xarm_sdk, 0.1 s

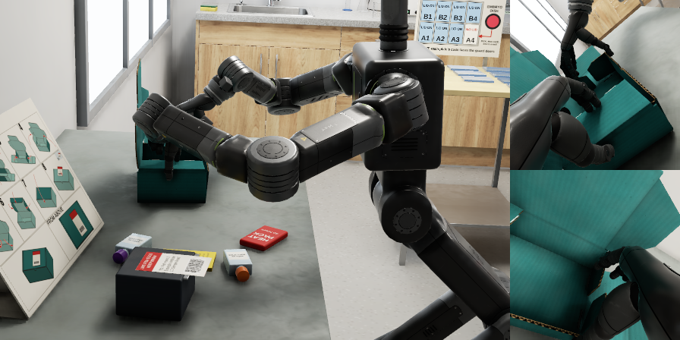R 502 -131 926, 11 19 -98, 99 0 12, 96, tips 15 -17 119, 21 99 126, 6 113 123, -13 98 122, -28 97 106. L 510 73 936, 0 -30 -95, 2 95 -30, 56, tips 15 -10 125, 24 -81 126, 7 -81 126, -10 -40 66, -22 -39 59. Base. Camera 332 1827 1490, -1 -95 -30, -100 -1 4
right.set_servo_cartesian([502.4, -131.1, 926.5, 173.2, -10.7, 91.3])
right.set_gripper_position(850)
right.move_thumb(14.6, -17.4, 119.3)
right.move_index(20.6, 98.7, 125.6)
right.move_middle(5.7, 112.5, 122.9)
right.move_ring(-12.9, 98.5, 121.8)
right.move_little(-27.7, 97.4, 105.9)
left.set_servo_cartesian([509.5, 73.0, 935.5, -162.3, 0.1, 178.6])
left.set_gripper_position(500)
left.move_thumb(15.4, -9.7, 124.7)
left.move_index(23.7, -80.9, 125.8)
left.move_middle(6.6, -81.4, 125.6)
left.move_ring(-9.7, -39.8, 65.9)
left.move_little(-21.6, -39.1, 59.2)
base.move(0.0, 0.0, 0.0)

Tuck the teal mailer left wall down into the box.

right.set_servo_cartesian([501.9, -131.0, 918.6, 175.3, -10.9, 90.9])
right.move_thumb(15.4, -18.0, 119.6)
right.move_index(20.6, 99.3, 125.6)
right.move_middle(4.4, 106.4, 125.1)
right.move_ring(-13.0, 99.1, 121.9)
right.move_little(-27.7, 99.3, 104.8)
left.set_servo_cartesian([508.4, 73.6, 931.8, -162.3, 0.1, 178.6])
left.set_gripper_position(452)
left.move_thumb(14.4, -10.6, 124.6)
left.move_index(23.7, -75.9, 125.8)
left.move_middle(6.6, -76.4, 125.6)
left.move_ring(-9.7, -39.7, 66.0)
left.move_little(-21.1, -39.5, 59.2)
base.move(0.0, -0.1, 0.0)
